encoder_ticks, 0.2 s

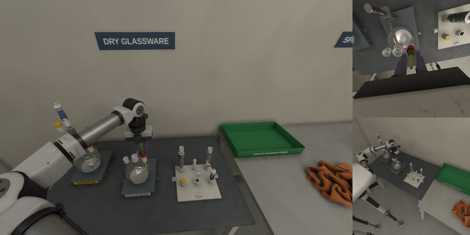R joints -69 96 84 105 82 95 142, 706 130 262, -1 0 -100, 1 -100 0, 23. Torso joints 672. Base. Camera 259 -5 742, 82 -5 -56, -6 -100 0
1266,3144,3004,3247,2977,3124,3662,23,672,0,0,2048

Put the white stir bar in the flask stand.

1257,3156,2990,3256,2959,3135,3642,23,672,0,0,2048
